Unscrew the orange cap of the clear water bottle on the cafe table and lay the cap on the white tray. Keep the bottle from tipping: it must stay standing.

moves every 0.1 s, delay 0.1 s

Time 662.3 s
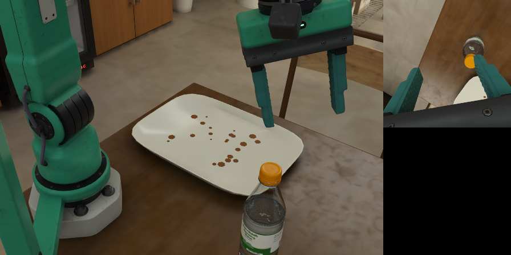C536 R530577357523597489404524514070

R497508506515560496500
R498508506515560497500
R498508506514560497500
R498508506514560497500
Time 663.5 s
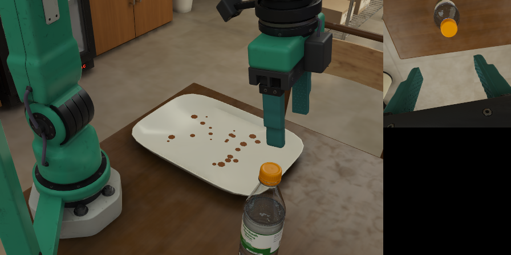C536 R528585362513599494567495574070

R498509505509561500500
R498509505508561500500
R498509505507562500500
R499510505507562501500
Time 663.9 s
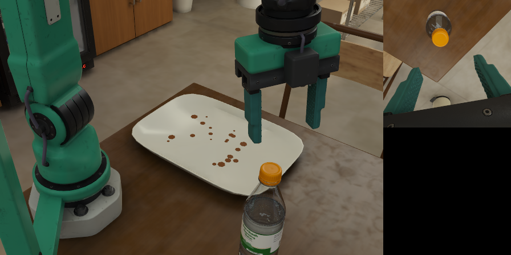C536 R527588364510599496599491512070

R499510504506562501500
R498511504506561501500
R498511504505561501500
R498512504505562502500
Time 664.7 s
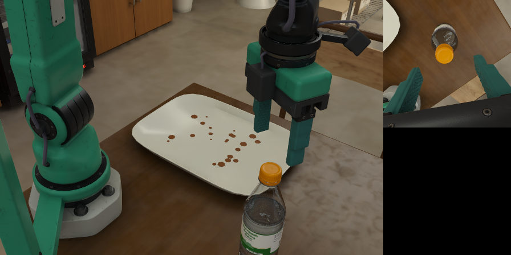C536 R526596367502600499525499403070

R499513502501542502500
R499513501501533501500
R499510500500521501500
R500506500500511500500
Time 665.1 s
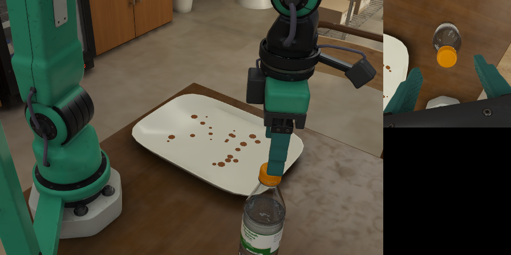C536 R526600367500600500482500402070

R500502500500504500500
hold
hold
R500501500500500500485
R500509500
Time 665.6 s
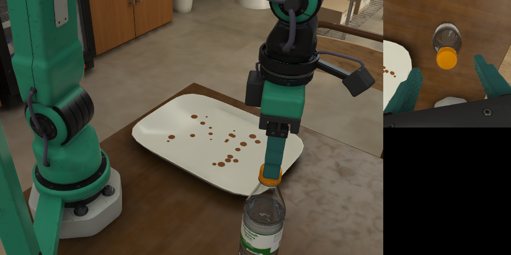C536 R526601367500600500479500402070

R500517500
R500521500
R500518500
R500512500
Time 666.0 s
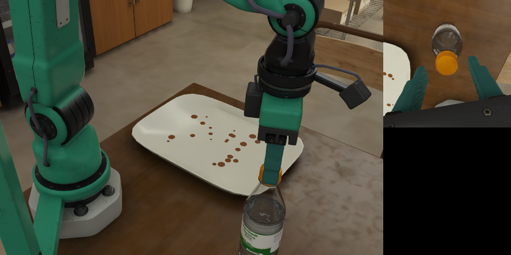C536 R526607367500600500479500402055

hold
hold
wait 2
R500500500500500500460
R500500500500500500460
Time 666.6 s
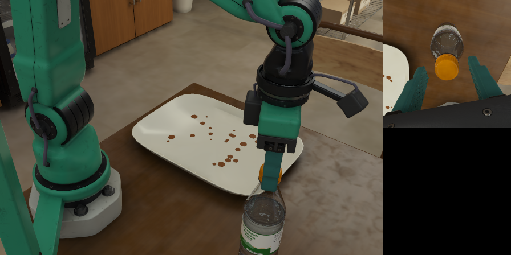C536 R526608367500600500479500402055

R500500500500500500460
R500500500500500500462
hold
hold
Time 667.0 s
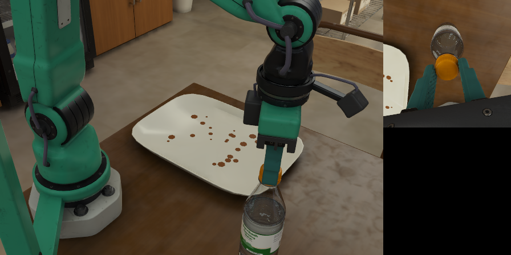C536 R526608367500600500479500402030

R500502500
R499506500
R499509500
R498511501
R498513501500499500500
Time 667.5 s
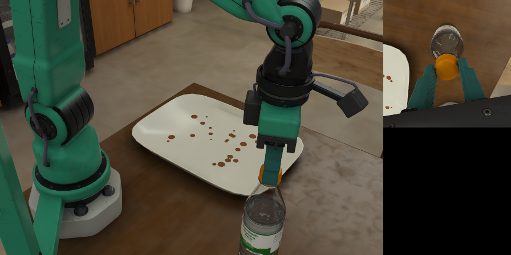C536 R526608367500600500479500402030

R498513501500497501500
R498514501500494501500
R498514501500492501500
R498515501500489501500
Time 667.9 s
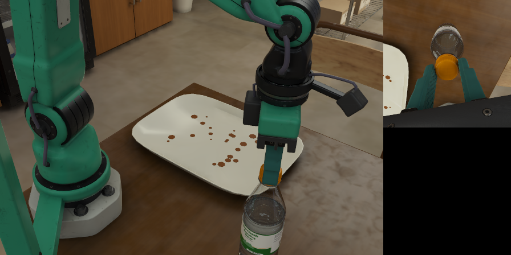C536 R526608367501600500483500401030

R497515501500489501500
R497516501501488502500
R497516501501487502500
R497516501501487502500
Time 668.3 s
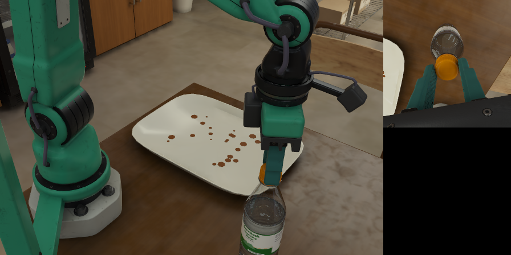C536 R526608367501600499495500400030

R500500500500501500500
hold
hold
hold
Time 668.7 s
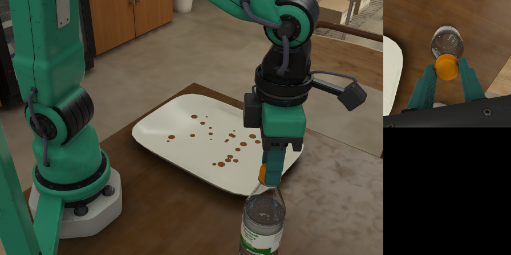C536 R526608367501600500494500400030

hold
R500504500
R499508500500500501500
R499511501
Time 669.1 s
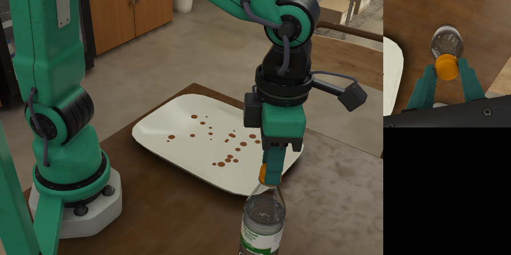C536 R526608367501600500494500400030

R498513501
R498514501
R498515501
hold
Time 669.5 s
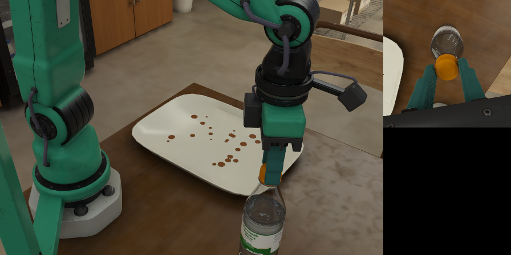C536 R526608367501600499494500400030

R498515501501498501500
R500500500500500500500
hold
hold
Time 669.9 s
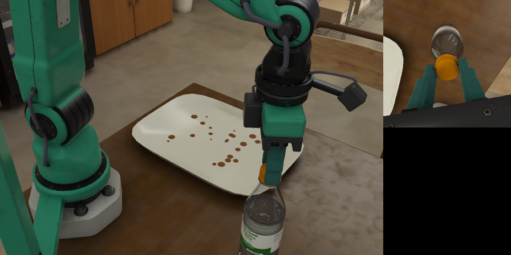C536 R526608367501600499494500400030

hold
hold
R500504500500500501500
R499507500
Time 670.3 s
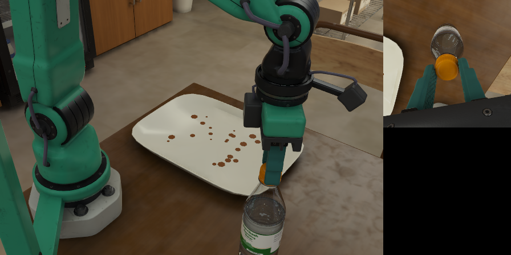C536 R526608367501600499494500400030

R499509500
R498512501501500501500
hold
R498513501
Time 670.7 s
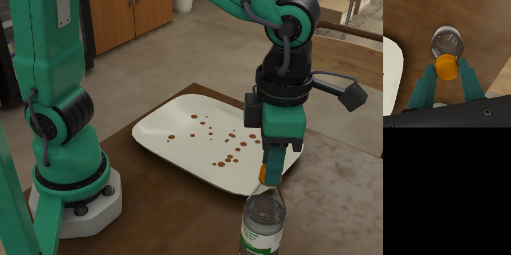C536 R526608367501600500494500400030

R498513501501499501500
R498513501501498501500
R498513501501496501500
R498513501501493501500
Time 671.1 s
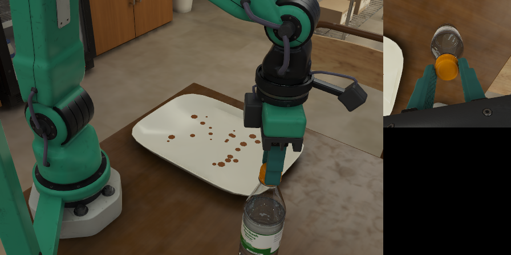C536 R526608367501600500495500400030

R498513501501489502500
R498513501501485502500
R498513501501481502500
R498513501500477501500
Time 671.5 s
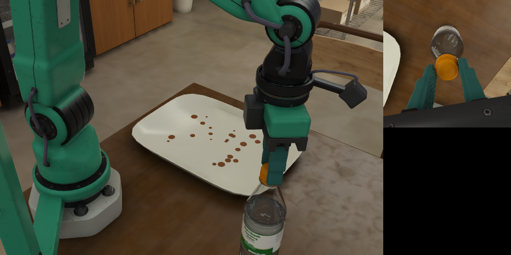C536 R526608367501600500509499400030

R497513501500472501500
R497513501500468501500
R498512501500469502500
R498510501500474502500
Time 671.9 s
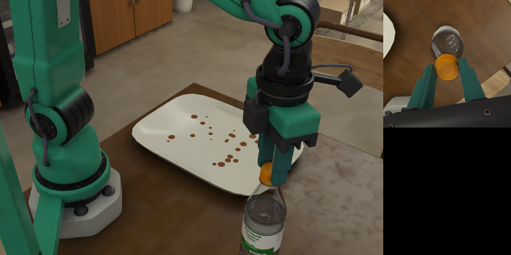C536 R526608367501600499541499409030

R498510501501483502500
hold
hold
hold
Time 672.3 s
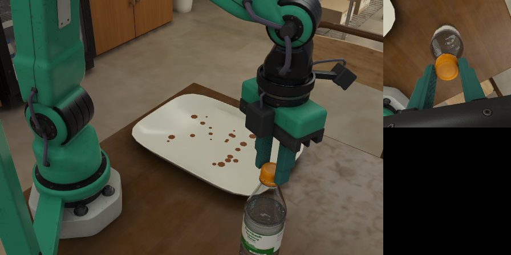C536 R526608367501600500553499415030

hold
R497511501500499501500
R497512501500496501500
R497512501500487501500
R498512501500476501500
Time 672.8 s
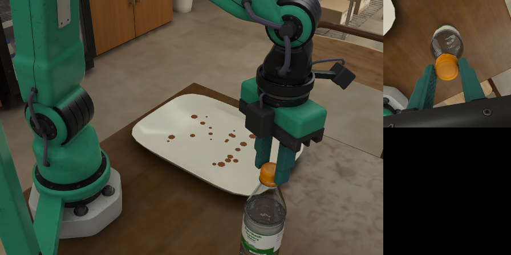C536 R526608367501600500557499418030

R498512501500461501500
R498512501500449501500
R498512501500441501500
R498511501500438501500
